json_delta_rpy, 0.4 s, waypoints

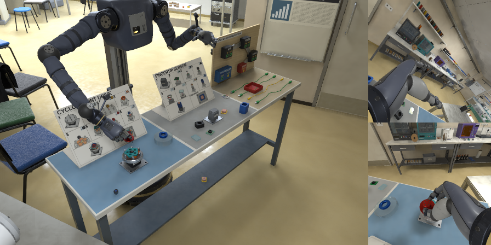R 464 -453 158, 9 58 -81, 99 -15 1, 11, tips 15 29 124, 15 65 126, 7 45 63, -10 43 56, -22 42 50. L 461 166 465, 35 -93 -7, -94 -35 -6, 96, tips 15 12 123, 21 -106 124, 4 -106 125, -13 -107 122, -28 -104 102. Base. Camera 1334 -1153 963, -50 66 -56, 79 61 1

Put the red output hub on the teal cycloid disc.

{"right": {"position": {"x": 24.1, "y": -9.2, "z": -21.5}, "rotation": {"roll": -0.1, "pitch": 0.2, "yaw": 0.3}, "grip": 0.00, "thumb": {"thumb_x": 0.3, "thumb_y": 9.6, "thumb_z": -2.2}, "index": {"index_x": 1.3, "index_y": -9.1, "index_z": -2.2}, "middle": {"middle_x": 0.0, "middle_y": -0.8, "middle_z": 0.4}, "ring": {"ring_x": -0.2, "ring_y": 0.3, "ring_z": -0.1}, "little": {"little_x": 0.8, "little_y": -0.8, "little_z": 0.4}}, "left": {"position": {"x": 0.0, "y": -0.2, "z": 0.1}}}
